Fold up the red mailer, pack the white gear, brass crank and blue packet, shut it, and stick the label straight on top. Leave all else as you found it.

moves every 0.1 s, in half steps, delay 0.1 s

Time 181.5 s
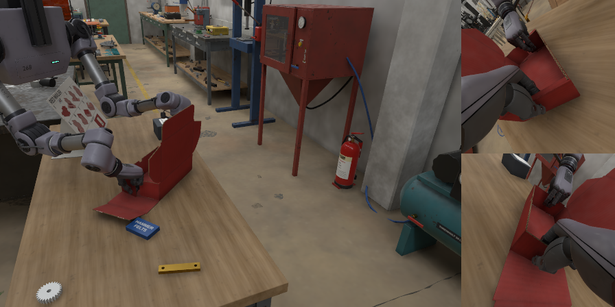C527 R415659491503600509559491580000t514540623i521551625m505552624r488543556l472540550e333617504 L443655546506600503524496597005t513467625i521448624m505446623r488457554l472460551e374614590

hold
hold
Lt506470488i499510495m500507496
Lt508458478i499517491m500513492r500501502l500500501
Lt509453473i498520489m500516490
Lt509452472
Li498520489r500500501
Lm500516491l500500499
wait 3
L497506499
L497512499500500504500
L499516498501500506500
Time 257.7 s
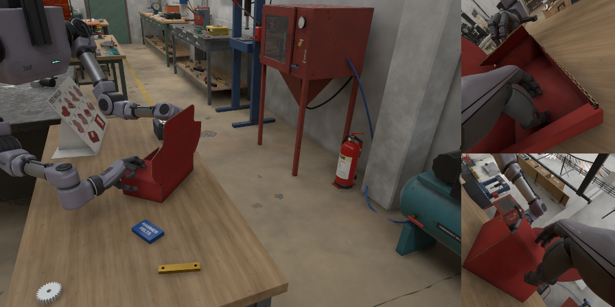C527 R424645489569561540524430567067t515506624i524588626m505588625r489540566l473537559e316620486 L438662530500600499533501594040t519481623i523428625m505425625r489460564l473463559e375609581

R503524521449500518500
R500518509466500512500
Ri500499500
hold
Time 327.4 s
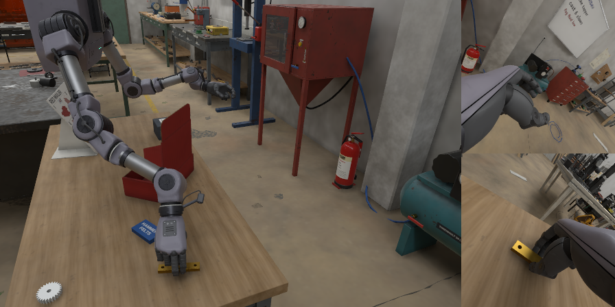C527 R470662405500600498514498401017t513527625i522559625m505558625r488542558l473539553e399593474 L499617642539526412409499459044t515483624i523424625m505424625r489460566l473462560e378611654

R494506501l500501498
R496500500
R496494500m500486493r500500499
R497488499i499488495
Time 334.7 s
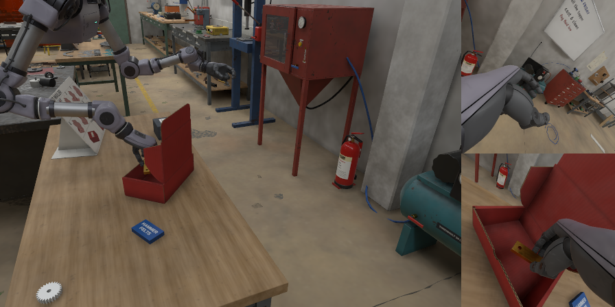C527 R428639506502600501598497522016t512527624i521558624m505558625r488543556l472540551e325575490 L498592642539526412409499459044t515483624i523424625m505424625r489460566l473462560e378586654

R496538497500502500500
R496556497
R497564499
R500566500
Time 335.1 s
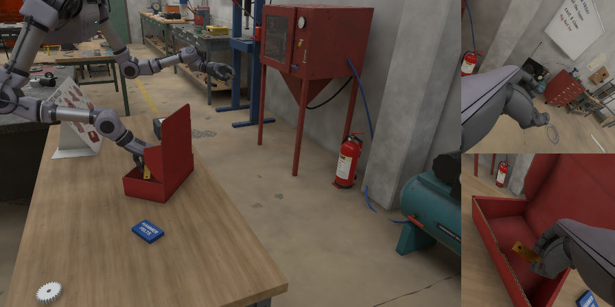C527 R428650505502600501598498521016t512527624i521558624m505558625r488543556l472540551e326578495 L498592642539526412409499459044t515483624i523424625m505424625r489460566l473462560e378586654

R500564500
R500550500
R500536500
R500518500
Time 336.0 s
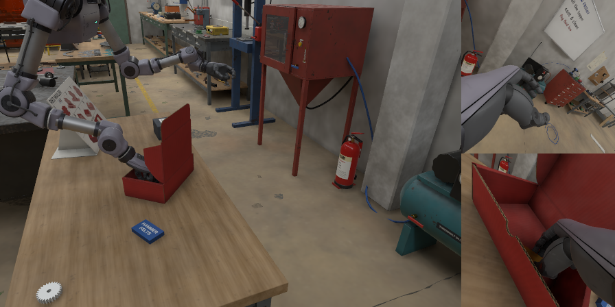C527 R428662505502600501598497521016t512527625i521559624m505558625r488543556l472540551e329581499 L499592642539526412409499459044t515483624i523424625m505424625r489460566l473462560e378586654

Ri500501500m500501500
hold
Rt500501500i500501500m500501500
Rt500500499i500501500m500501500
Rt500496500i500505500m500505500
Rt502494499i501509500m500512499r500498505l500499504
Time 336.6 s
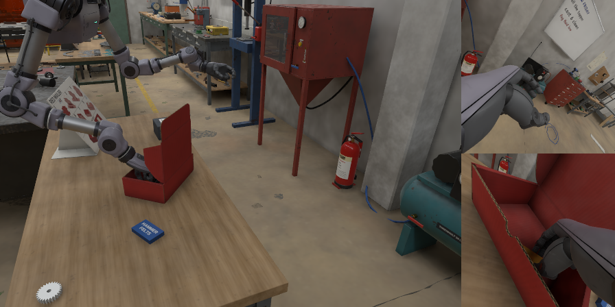C527 R428662505502600501598498521021t512524624i522561625m505561625r488543556l472540551e329581499 L499592642539526412409499459044t515483624i523424625m505424625r489460566l473462560e378586654

Rt502492500i501512501m500513500r500499505
Rt502492500i501513501m500513500r500499505l500499505
Rt501492500i501512500m500511500r500499505l500499504
Rt501491500i501512500m500511500r500499505l500499504
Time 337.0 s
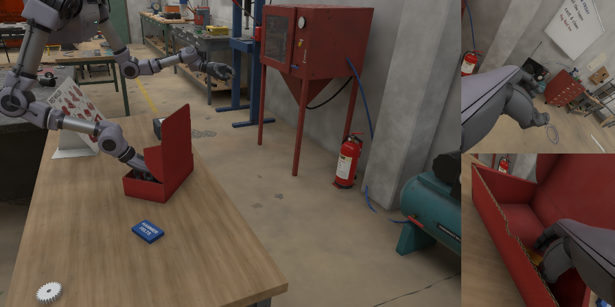C527 R427662505502600501598497521045t514515624i523575626m505576625r489541562l473539556e329581499 L499592642539526412409499459044t515483624i523424625m505424625r489460566l473462560e378586654

Rt500490500i501511500m500510500
Rt500489500i501511500m500511500
Rt500490500i501510500m500510500
Rt500494500
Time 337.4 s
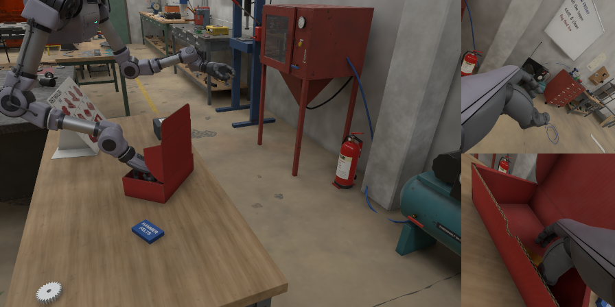C527 R428662505502600501598497521072t515503624i524590626m505590625r489540566l473538559e329581499 L499592642539526412409499459044t515483624i523424625m505424625r489460566l473462560e378586654

hold
hold
R500498500
hold
R500482500
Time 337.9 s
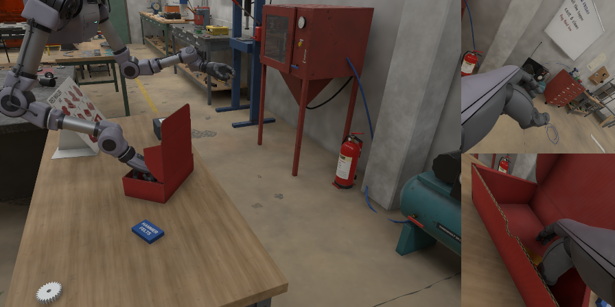C527 R428661505502600501598497521081t515499624i525595626m505595625r489540566l473538559e329581499 L499592642539526412409499459044t515483624i523424625m505424625r489460566l473462560e378586654

R500456500
R499432498
R498420496
R495422494495494503500
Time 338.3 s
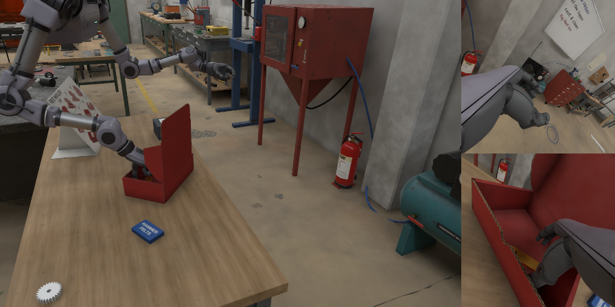C527 R427651505502600501598497521081t515499624i525595626m505595625r489540566l473538559e326577494 L499592642539526412409499459044t515483624i523424625m505424625r489460566l473462560e378586654

R488434488487484506500
R482450480477470513500
R474468473466456518500
R471476467461446521500
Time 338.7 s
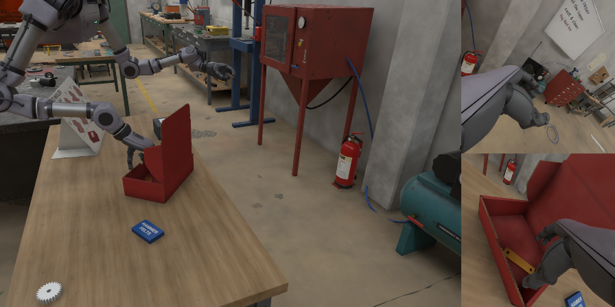C527 R424639502497599489593507535081t515499624i525595626m505595625r489540566l473538559e325573485 L498592642539526412409499459044t515483624i523424625m505424625r489460566l473462560e378586654

R467482463460442523500
R470484455463442524500
R471484447461440525500
R473488438462442527500
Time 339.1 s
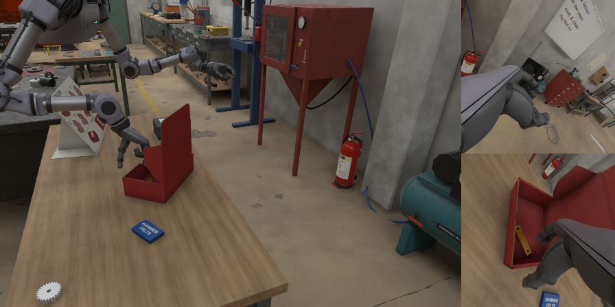C527 R417635492492591459569534564081t515499624i525595626m505595625r489540566l473538559e329569476 L498592642539526412409499459044t515483624i523424625m505424625r489460566l473462560e378586654

R474498430463446529500
R478510420467446533500
R481526418474448539500
R489542419489456543500
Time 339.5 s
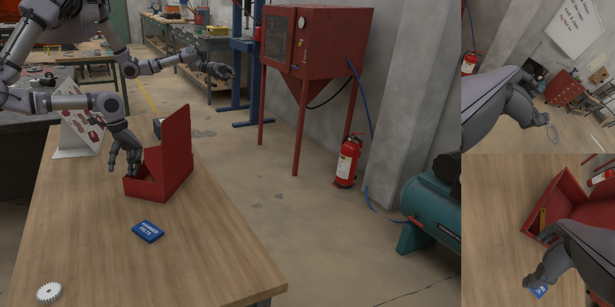C527 R412634476495577436530562572081t515499624i525595626m505595625r489540566l473538559e335566469 L498592642539526412409499459044t515483624i523424625m505424625r489460566l473462560e378586654

R495558429510472540500
R506560438529490533500
R519554451542506520500
R534544460548520508500
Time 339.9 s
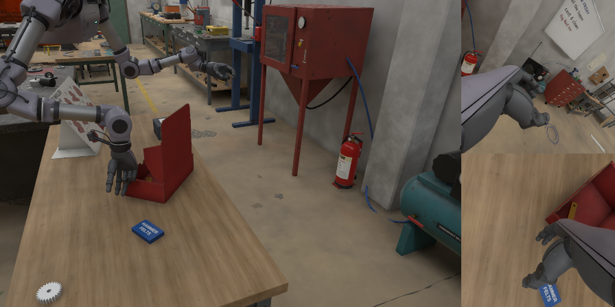C527 R411646462486581443501558581081t515499624i525595626m505595625r489540566l473538559e349563460 L498592642539526412409499459044t515483624i523424625m505424625r489460566l473462560e378586654

R546530465547532498500
R558516464547542487500
R570504456543548478500
R575492447536550474500
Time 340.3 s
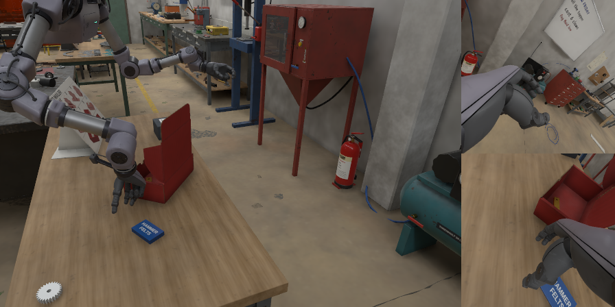C527 R421652456481595477524528593081t515499624i525595626m505595625r489540566l473538559e361557453 L499592642539526412409499459044t515483624i523424625m505424625r489460566l473462560e378586654

R575484443528552471500
R568478443520548473500
R559478448513538476500
R541484465507522486500
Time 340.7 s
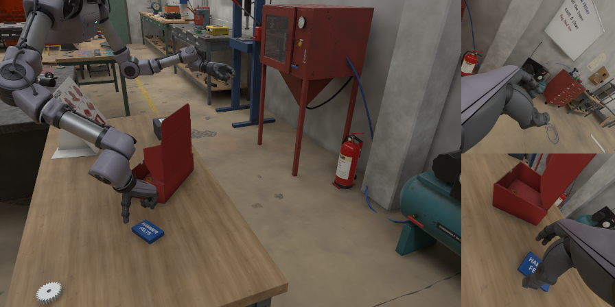C527 R437649444496600499558503582081t515499624i525595626m505595625r489540566l473538559e368553450 L498592642539526412409499459044t515483624i523424625m505424625r489460566l473462560e378586654

R519494484503510492500
hold
hold
hold
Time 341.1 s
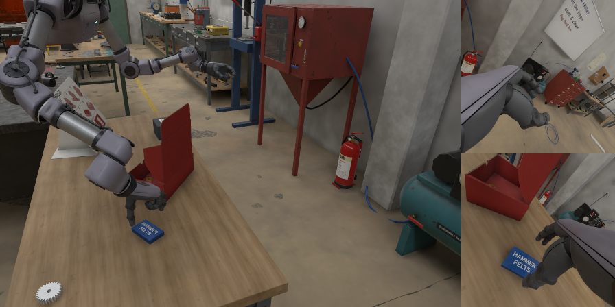C527 R441647441501600501564498577081t515499624i525595626m505595625r489540566l473538559e370552450 L498592642539526412409499459044t515483624i523424625m505424625r489460566l473462560e378586654

R500500500
R500502500t500502500i500499500m500498500
R499518498t500505500i500496500m500495500
R498536501t500505500m500495500
R499544503500502500500t500505500i500496500m500495500
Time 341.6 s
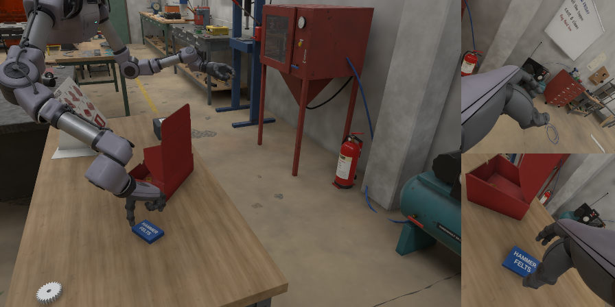C527 R441650441501600501563498577075t515502624i525592626m505591625r489540566l473538559e371556453 L499592641539526412409499459044t515483624i523424625m505424625r489460566l473462560e378586654

R499544503t500505500i500496500m500495500
R499544498t500505500i500496500m500495500
R500542500t500505500i500496500m500495500
R500528500t500504500i500496500m500495500
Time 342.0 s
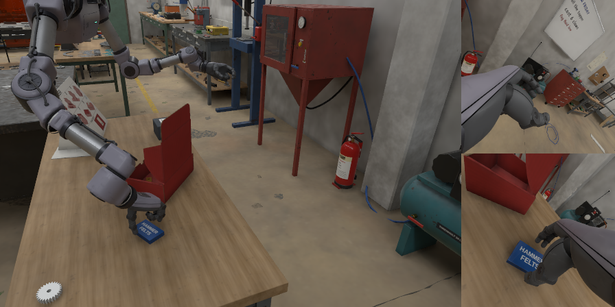C527 R440659441501600501564498577064t515508624i524587626m505585625r489540566l473538559e377563459 L498592642539526412409499459044t515483624i523424625m505424625r489460566l473462560e378586654

R500512500t500504500i500496500m500495500
Rt500504500i500495500m500495500
R500502500t500504500i500495500m500495500
Rt500499500i500495500m500500501
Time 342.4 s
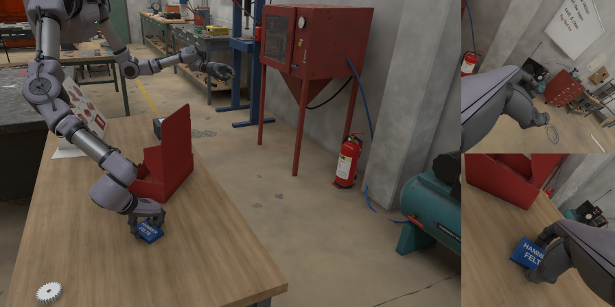C527 R440662441501600501564499577054t515512624i524582626m505580625r489540566l473538559e378564461 L498592642539526412409499459044t515483624i523424625m505424625r489460566l473462560e378586654

Ri500495500m500501500
Ri500495500
Rt500505500i500499500m500497499
Rt501512499i500498499m500494499r500500498l500500498
Rt501517498i500495499m500492499r500500497
Ri500493499r500500497l500500497
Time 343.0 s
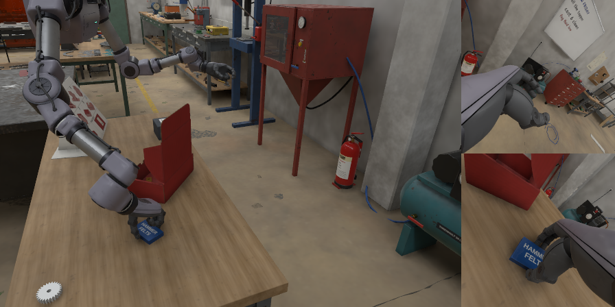C527 R440662441501600501564499577050t515513624i523579625m505578625r489540564l473538558e378564461 L499592642539526412409499459044t515483624i523424625m505424625r489460566l473462560e378586654

R500496500t501515498i499491499m500492498r500500497
R500480500r500500497l500500498
R499462498r500500497l500500498
R499452498
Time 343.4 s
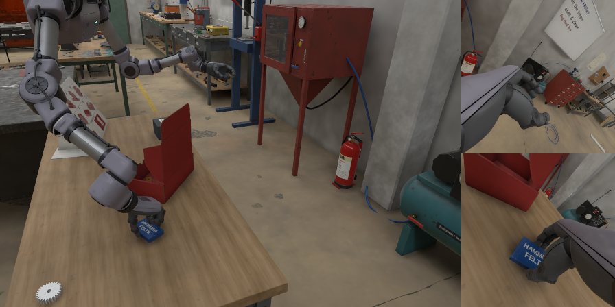C527 R440658441501600501564499577049t515513624i523578625m505578625r489540560l473538555e375562458 L499592642539526412409499459044t515483624i523424625m505424625r489460566l473462560e378586654

R500452500r500501497l500501498
R501470502
R501488502i499492499r500501498l500501498
hold
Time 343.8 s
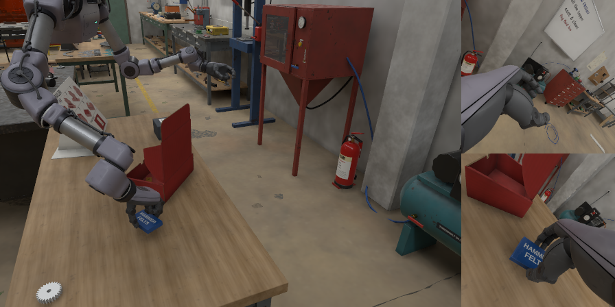C527 R440652441501600501564499577049t515513624i523578625m505578625r488541557l473539553e371556453 L499592642539526412409499459044t515483624i523424625m505424625r489460566l473462560e378586654

Rr500501498l500501498
R496500502501500502500
R480502518505494506500
R459506539508486512500
R442508556513478518500
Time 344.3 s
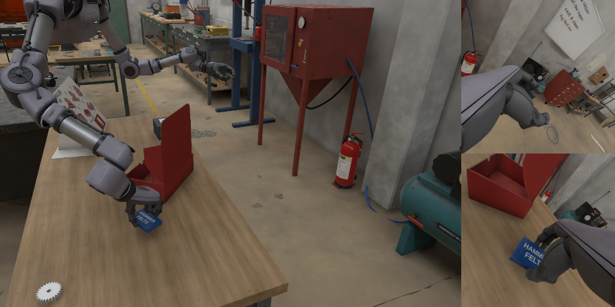C527 R438652444498600503562499579049t515513624i523578625m505578625r488542556l472540551e369556453 L499592642539526412409499459044t515483624i523424625m505424625r489460566l473462560e378586654

R430508562516474525500
R420504564517470527500
R415502564517470527500
R412500561518470529500
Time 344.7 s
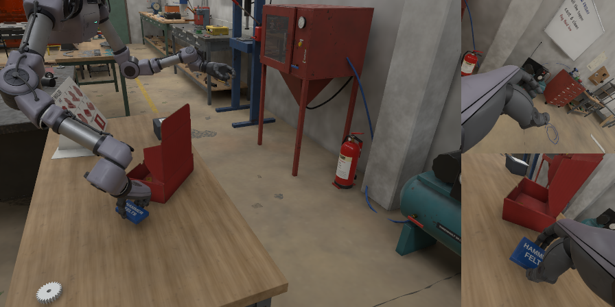C527 R422653457480597512546499589049t515513624i523578625m505578625r488542555l472540551e365558454 L499592642539526412409499459044t515483624i523424625m505424625r489460566l473462560e378586654

R408498559518470529500
R407496555515470528500
R404494554515468528500
R405494556515468526500
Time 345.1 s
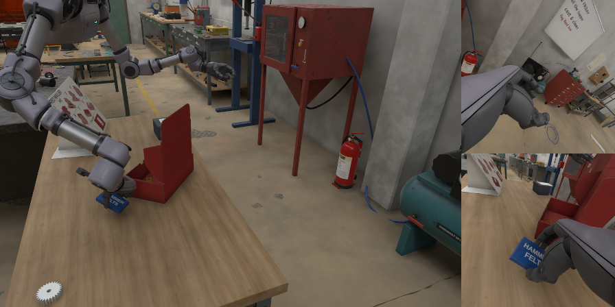C527 R402652469459590516526495596049t515513624i523578625m505578625r488542555l472540551e359561456 L498592642539526412409499459044t515483624i523424625m505424625r489460566l473462560e378586654

R409494560516470524500
R418494570516472521500
R432494581518476516500
R453494593518484509500
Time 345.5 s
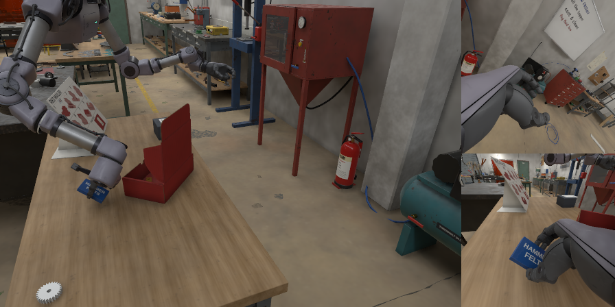C527 R384650483442580515507487599049t515513624i523578625m505578625r488542555l472540551e352566462 L498592642539526412409499459044t515483624i523424625m505424625r489460566l473462560e378586654

R473492599516492501500
R496488604515500495500
R514484606514504491500
R532480602511508490500
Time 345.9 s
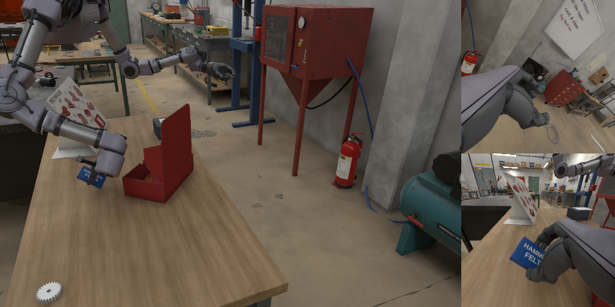C527 R380648504442579521502476597049t515513624i523578625m505578625r488542555l472540551e346571470 L498592642539526412409499459044t515483624i523424625m505424625r489460566l473462560e378586654

R543476597510510489500
R552472593508512485500
R560468585508514483500
R567466577505514482500
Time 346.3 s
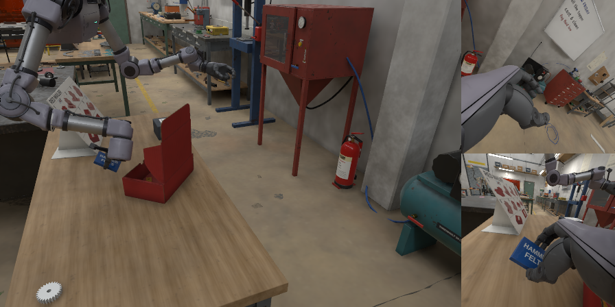C527 R390643524451582529506470595049t515513624i523578625m505578625r488542555l472540551e344577478 L499592642539526412409499459044t515483624i523424625m505424625r489460566l473462560e378586654

R575466566504514480500
R585468555498516477500
R590476537490518474500
R594486516482520471500
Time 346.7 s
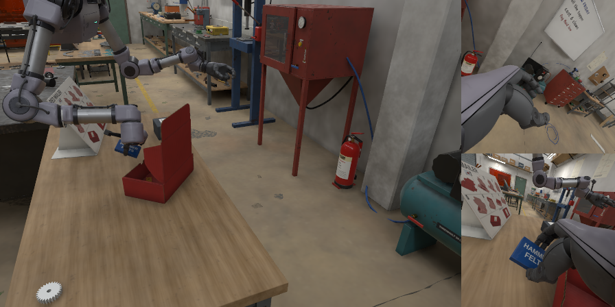C527 R407637537467588534512468594049t515513624i523578625m505578625r488542555l472540551e348581484 L499592642539526412409499459044t515483624i523424625m505424625r489460566l473462560e378586654

R598496496473522471500
R593506476465524472500
R586510466461524474500
R572512460463522478500 L500500500
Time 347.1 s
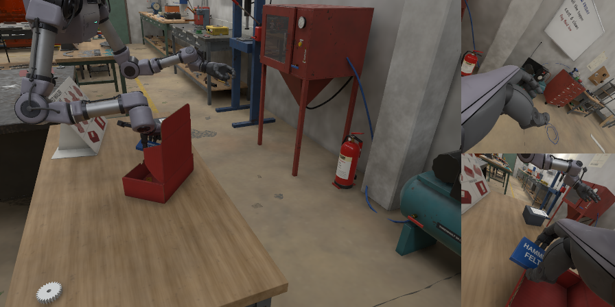C527 R428637534490598518522485596049t515513624i523578625m505578625r488542555l472540551e351585491 L499592642539526412409499459044t515483624i523424625m505424625r489460566l473462560e378586654

R557510462470516483500
R532506474482508491500
hold
R498502496
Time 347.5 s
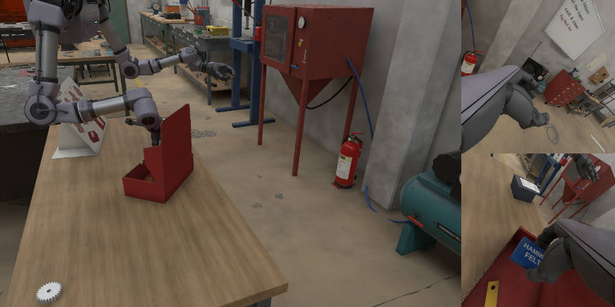C527 R438638527500600501530499595049t515513624i523578625m505578625r488542555l472540551e354587494 L499592642539526412409499459044t515483624i523424625m505424625r489460566l473462560e378586654

hold
hold
hold
R498520501
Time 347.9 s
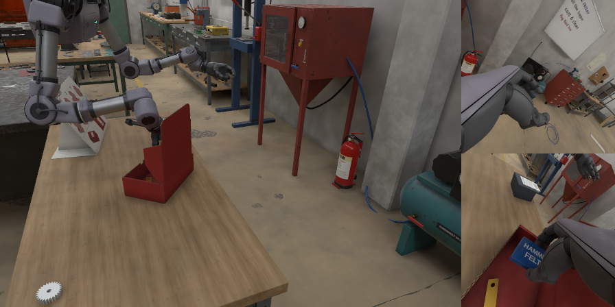C527 R438638527500600501530499595049t515513624i523578625m505578625r488542555l472540551e353587495 L499592642539526412409499459044t515483624i523424625m505424625r489460566l473462560e378586654

R498542501
R498558501
R500566500
R500568500
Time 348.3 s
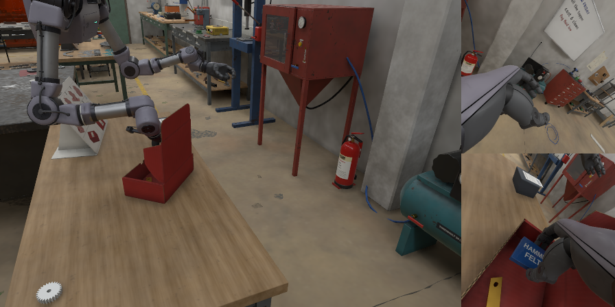C527 R437649527500600501530499595049t515513624i523578625m505578625r488542555l472540551e354588499 L499592642539526412409499459044t515483624i523424625m505424625r489460566l473462560e378586654

R500562500
R500552500
R500536500
R500520500
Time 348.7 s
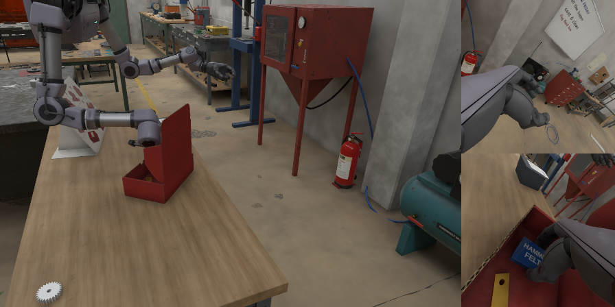C527 R437660527500600501530499595049t515513624i523578625m505578625r488542555l472540551e356590502 L499592642539526412409499459044t515483624i523424625m505424625r489460566l473462560e378586654

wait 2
Rt500511499i500494500m500494499
Rt500504500i500498500m500498500
R500498500t500499500i500501500m500501500
hold
Ri500501500m500501500
Rt500499500i500501500m500501500
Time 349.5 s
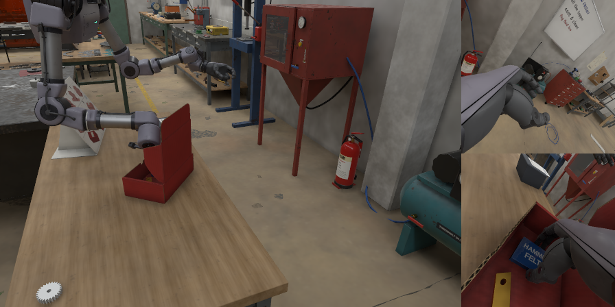C527 R437661527500600501530499595053t515511624i523579625m505580625r488542555l472540551e356590503 L499592642539526412409499459044t515483624i523424625m505424625r489460566l473462560e378586654

Rt500497500i500503500m500503500
Rt500493500i501507500m500507500r500499503l500499502
Rt500492500i501510500m500510500r500498506l501498505
Rt500491500i501511500m500511500r500497506l501498506
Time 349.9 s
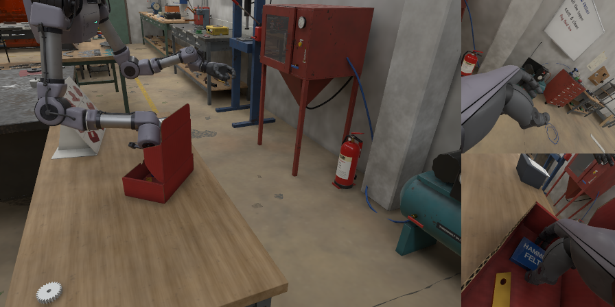C527 R437661527500600501530499595066t515505624i524587626m505587625r488541559l473539553e356590503 L499592642539526412409499459044t515483624i523424625m505424625r489460566l473462560e378586654

Rr500499506l500499505
Rr500500505l500500503
Rl500500502
hold
